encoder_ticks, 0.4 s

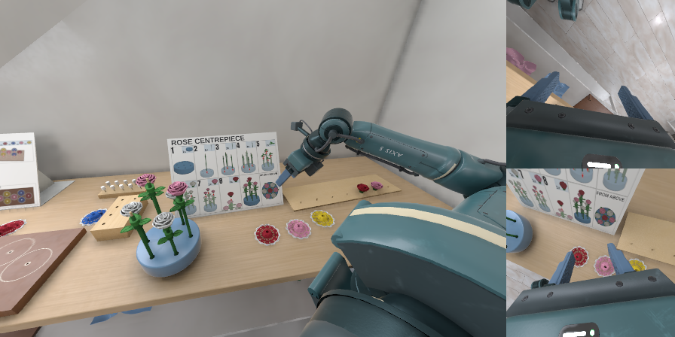R joints 93 109 -75 131 -90 76 23, 344 -434 198, 50 1 -87, 0 -100 -1, 61. L joints 130 78 -113 124 -75 99 -134, 338 331 189, 0 0 -100, 0 100 0, 110. Torso joints 325. Base. Head -43 30. Camera 96 -62 479, 64 -59 -50, -68 -73 0
3110,3294,1192,3535,1025,2916,2305,61,3525,2940,759,3462,1198,3171,518,110,325,0,0,2048,1561,2387

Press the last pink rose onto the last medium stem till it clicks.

3109,3417,1123,3453,967,2875,2288,61,3525,2940,756,3463,1196,3169,518,110,327,0,0,2048,1562,2387
